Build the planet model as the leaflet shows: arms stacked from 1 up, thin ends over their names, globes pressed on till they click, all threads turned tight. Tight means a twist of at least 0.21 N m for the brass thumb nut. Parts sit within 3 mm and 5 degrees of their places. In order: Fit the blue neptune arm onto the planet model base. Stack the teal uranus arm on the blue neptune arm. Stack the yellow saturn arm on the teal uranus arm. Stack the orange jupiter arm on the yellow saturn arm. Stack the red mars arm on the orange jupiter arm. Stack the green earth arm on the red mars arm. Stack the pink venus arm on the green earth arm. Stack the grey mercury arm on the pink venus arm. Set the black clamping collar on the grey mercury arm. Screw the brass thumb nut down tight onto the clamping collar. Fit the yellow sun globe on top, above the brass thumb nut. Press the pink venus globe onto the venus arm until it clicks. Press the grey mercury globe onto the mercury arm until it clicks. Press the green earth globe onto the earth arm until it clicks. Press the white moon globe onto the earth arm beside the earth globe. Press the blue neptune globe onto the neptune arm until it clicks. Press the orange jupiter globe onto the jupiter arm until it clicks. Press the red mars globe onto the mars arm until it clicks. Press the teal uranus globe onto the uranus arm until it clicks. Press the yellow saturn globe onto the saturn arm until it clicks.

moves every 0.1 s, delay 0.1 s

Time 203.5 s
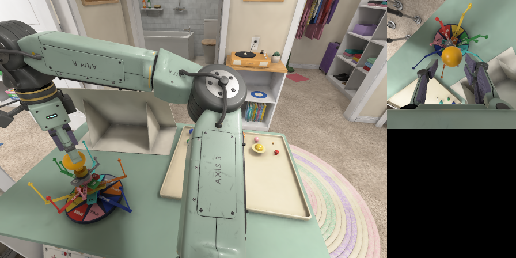C537 R423577332499600500431499573060e510539325

R538493517
R547500522500498500500
R553507524500497500500
R554511524500497500500
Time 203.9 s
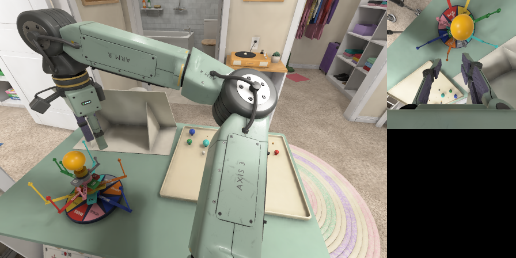C537 R440575340499600500430499571041e523540323

R552513524500497499500
R553515524500497499500
R554516524500496499500
R554516524500496500500e536506479
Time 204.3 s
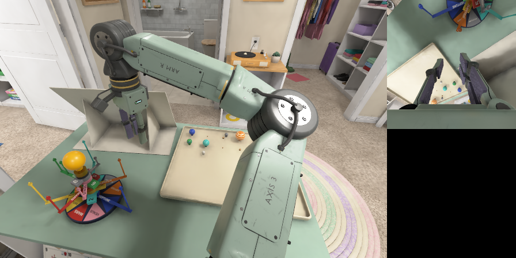C537 R463581350499600500426499568036e541548319

R552516524500496500500e532501477
R553515524500496499500e528508481
R553516524500496499500e524503480
R553516524500496499500e522500479
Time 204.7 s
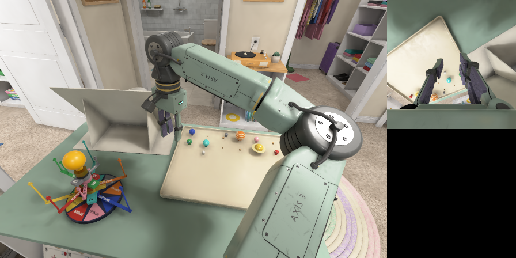C537 R486588361499600500422500563036e555552310

R554515524501496499500e519506484
R553515524500495500500e517513488
R553516524500495500500
R553516524500496499500
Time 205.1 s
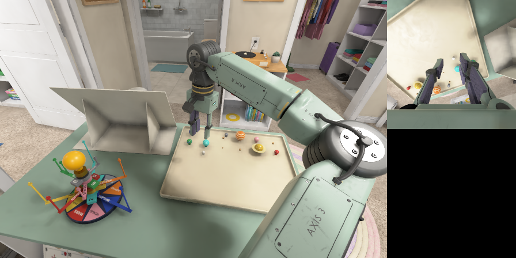C537 R509594371499600499418500557036e563554303

R553516524501496499500e507499491
R552516524501496500500e505497493
R552514524501497500500
R552516525501497499500
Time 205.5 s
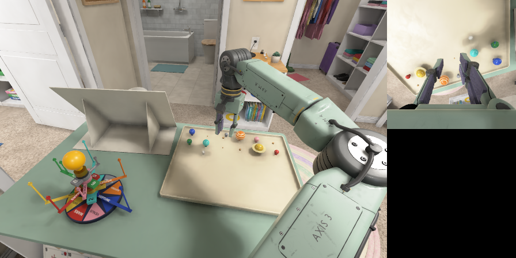C537 R533601381499600499415500553036e567557300

R552517525501497499500
R551517524501497499500
R547516522
R541516519500499499500
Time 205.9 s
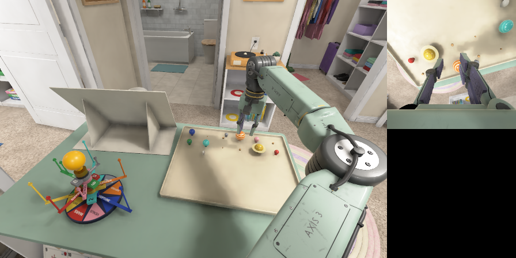C537 R553607390499600500413500549036e566562302

R533514516
R524513513
R514510509
R507508505
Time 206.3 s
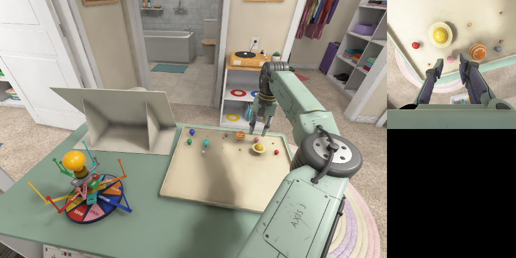C537 R568614397500600499413500548036e562565308

hold
R500501501
hold
hold
hold
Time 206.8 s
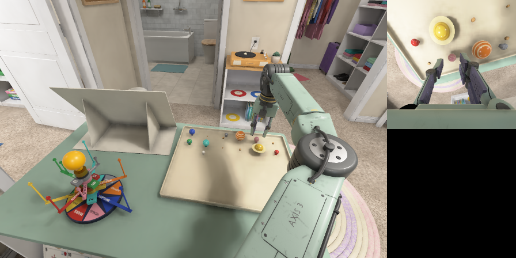C537 R570616398500600500413500548036e562566309

R500503501
R500506501
R499511500
R499515500
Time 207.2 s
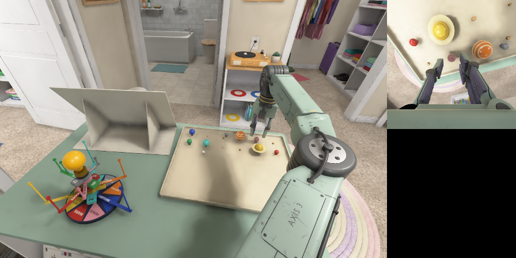C537 R570618398500600500413500548036e562567309

R500516500
R500515500
R500511500
R500507500
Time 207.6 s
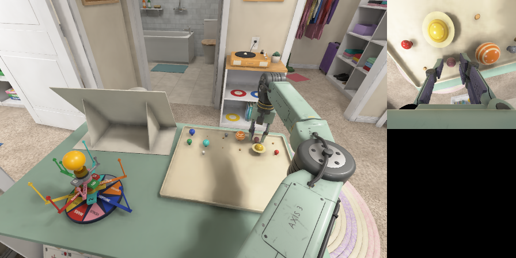C537 R569624398500600499413500548036e563570309

hold
hold
R500500500501500500476
hold
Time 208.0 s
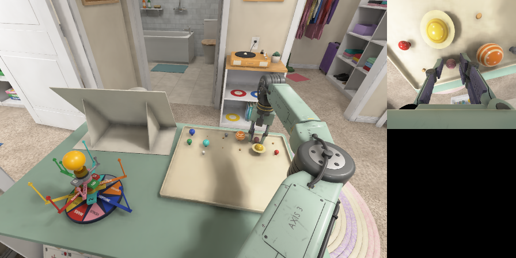C537 R569625398500600500413500549036e563571309

hold
hold
hold
hold
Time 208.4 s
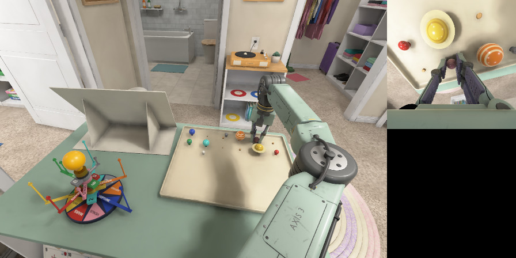C537 R569625398500600500413500549020e563571308

hold
hold
R500500500500500500490
hold
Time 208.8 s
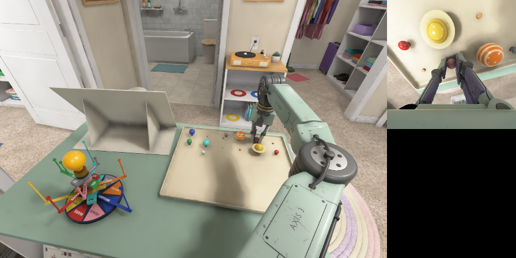C537 R569625398500600500413500549019e563571308

hold
hold
hold
hold
R500494500
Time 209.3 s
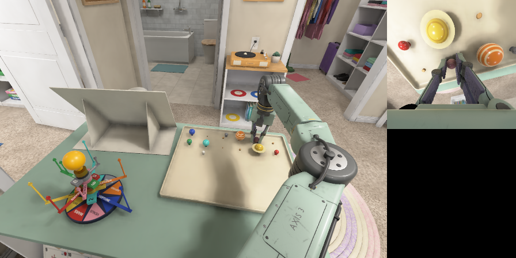C537 R569625398500600500413500549019e563571308

R499487500
R496478497
R492473492
R482471482499499500500
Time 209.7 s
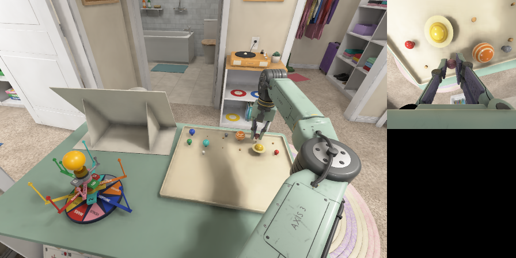C537 R568619397500600501413500548019e563568308

R471471473499498501500
R463476467499497501500
R457480463499496501500
R452483461499495501500
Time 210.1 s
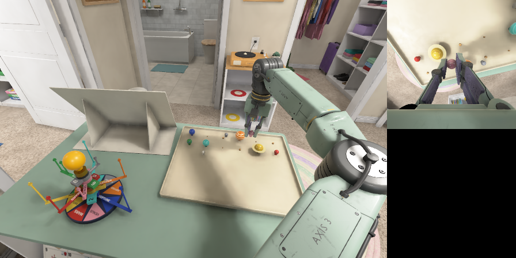C537 R555607386500600501411500545019e569562299

R452486461499495501500
R451489462499495501500
R451490463499495501500
R448490464499495501500
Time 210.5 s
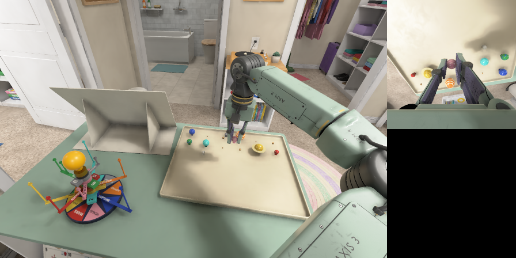C537 R534601369501600501408500539019e574557290

R448490465499495501500
R447489466499494501500
R446489467499494501500
R446490469499494501500
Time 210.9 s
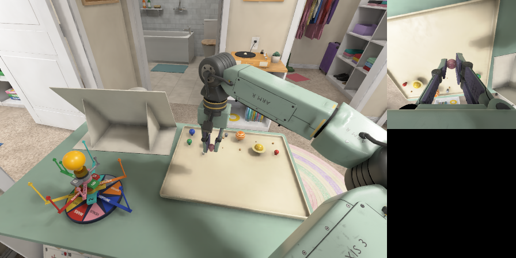C537 R515597356501600501405500532019e573553289

R446490470499494500500
R444490470499494500500
R444489471500494501500e477482519
R443489472500494501500
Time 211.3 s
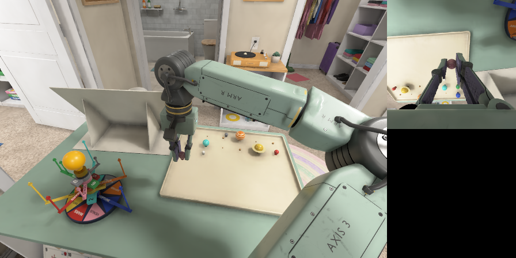C537 R489592341501600500403501522019e567547295

R443489474500494501500e468496532
R441490475499495501500e462499536
R441490476499495501500e457493532
R441490477500496501500e452497533
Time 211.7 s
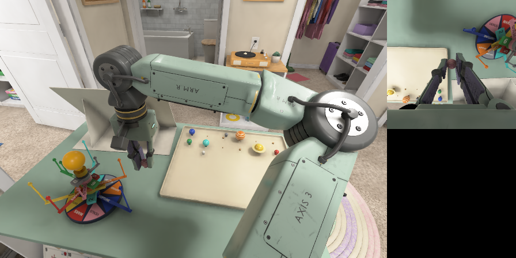C537 R464588330501600500401501515019e553543307

R443492479500496501500e450498529
R445493481500497501500e448500527
R450494483500498500500e450503523
R459498487e459502516
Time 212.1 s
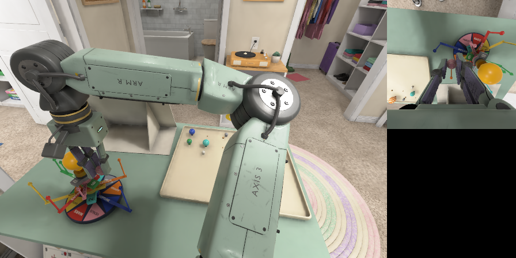C537 R440584321501600500400501509019e531541320

R469501491500499501500
R480502494
R488504496
hold
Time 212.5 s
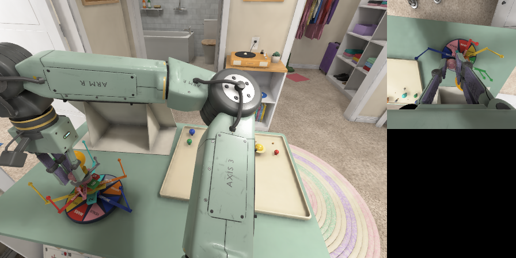C537 R428585317500600501400500508019e517541325

hold
hold
R500500500
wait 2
R500503499
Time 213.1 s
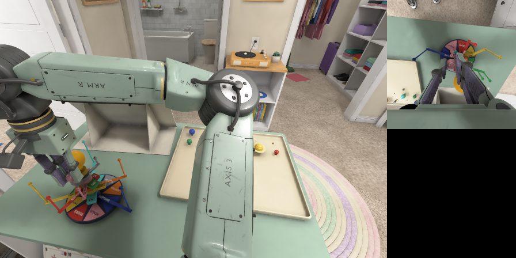C537 R427585317500600500400500508019e516541325

R500507498
R500512499
R500513499
R500512500
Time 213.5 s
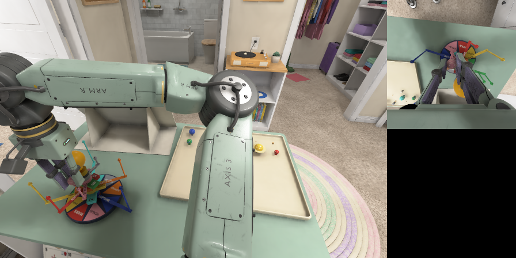C537 R427589316500600501400500508019e516542325

R500510500
R500508500
R500508500
R500508500
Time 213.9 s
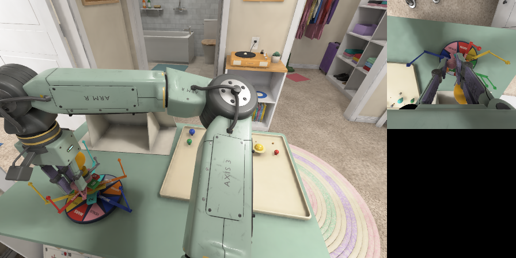C537 R427592316500600501400500508019e516544326

R500510500
hold
R500510500
hold
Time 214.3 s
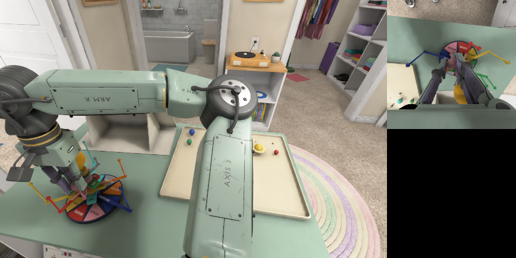C537 R427593316499600501400499508019e516544326

hold
R500505500
R500501500499500499511
R500500500
hold
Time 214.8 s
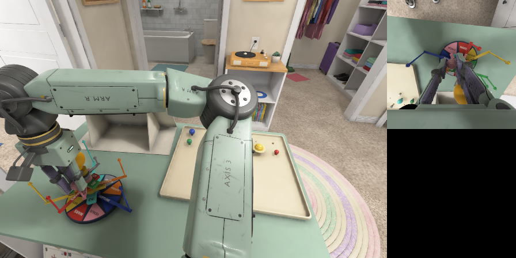C537 R427592316500600500400500508022e516544326

hold
hold
hold
R500495500
R501489500
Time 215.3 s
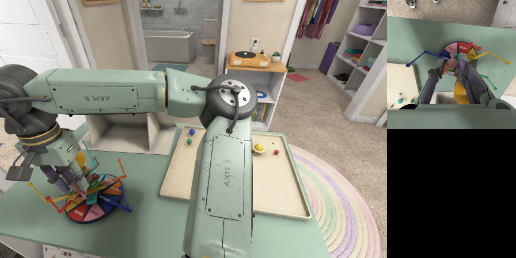C537 R427592316500600500400500508030e516544326

R502485501
R506483501500501500500
R518487503500503500500
R530491507500506500500
